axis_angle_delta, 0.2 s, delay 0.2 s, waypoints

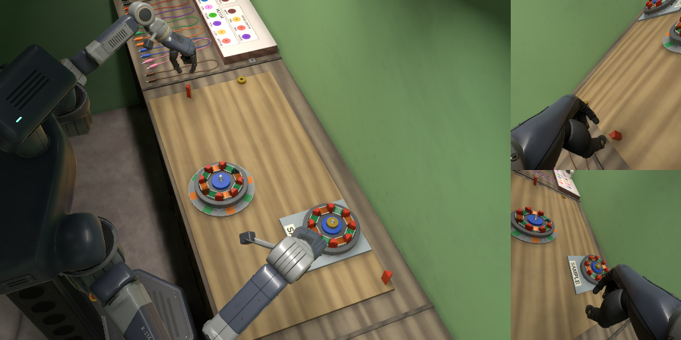R 504 -279 998, 0 1 -100, 71 71 0, 12, tips 15 28 124, 15 66 125, 7 43 74, -10 40 66, -21 39 60. L 447 527 934, 0 0 -100, -94 34 0, 12, tips 15 -28 124, 15 -66 126, 6 -43 74, -10 -40 66, -22 -39 59. Base. Camera 227 -745 2011, 22 58 -79, 94 -34 0

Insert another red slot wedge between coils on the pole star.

right position: 2.8 -1.0 -1.0; rotation: -0.20 -0.14 -0.97 6.0; gripper: 1.3; thumb: 0.0 0.0 0.0; index: 0.0 0.1 0.0; middle: 0.0 0.0 0.0; ring: 0.0 0.0 0.0; little: 0.0 0.0 -0.1
left position: 0.0 0.0 -2.5; rotation: 0.88 0.45 0.17 0.4; gripper: 1.2; thumb: 0.0 0.0 0.0; index: -0.1 0.1 0.0; middle: 0.0 0.0 0.0; ring: 0.0 0.0 0.0; little: 0.1 0.0 0.0
base: 0.0 0.0 0.0
